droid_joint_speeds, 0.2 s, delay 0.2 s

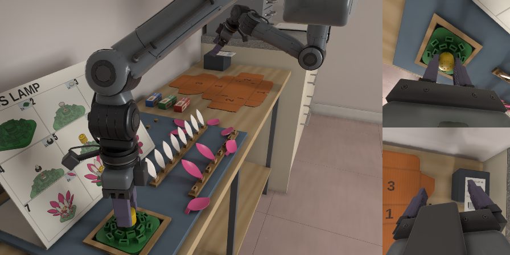R joints -5 3 -1 123 28 -80 -49, 494 -309 133, 60 -11 -79, 27 -90 33, 94. L joints 53 100 -95 77 -51 14 -83, 196 741 62, 0 0 -100, 42 -91 0, 33. Torso joints 436. Base. Camera -158 1121 512, 43 -78 -46, -88 -48 0

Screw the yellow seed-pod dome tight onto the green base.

[0.00, 0.00, 0.01, 0.00, 0.00, 0.00, 0.00, 0.00, -0.33, 0.00, 0.23, 0.01, 0.09, 0.09, -2.03, 0.69, 0.000, 0.000, 0.000, 0.00]
